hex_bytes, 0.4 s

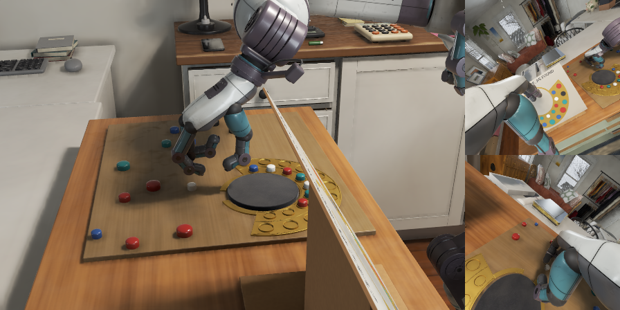R -42 430 849, 1 100 0, -97 1 -26, 16, tips 24 33 133, 26 83 135, 8 54 92. L 283 157 525, 0 100 0, 99 0 13, 119, tips 21 14 152, 30 -130 154, 6 -130 154. Base. Camera 479, -1 43 90, 100 2 0

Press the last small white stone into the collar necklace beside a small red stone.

7099688A37FA805855DF8800800800800800800800800800800800800800800800000800800800800800800800800800800800800
